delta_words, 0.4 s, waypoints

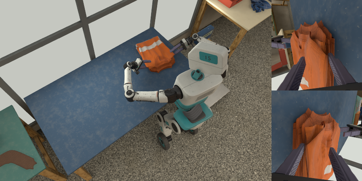R 403 1604 1335, -79 50 -35, -47 -86 -17, 65. L 160 1615 1201, 73 50 46, -41 86 -30, 60. Base. Camera 1684, 2 87 49, 100 -3 0

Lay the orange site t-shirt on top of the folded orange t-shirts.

R up 7 tipaway 0 close 7 L up 10 tipaway 0 open 1
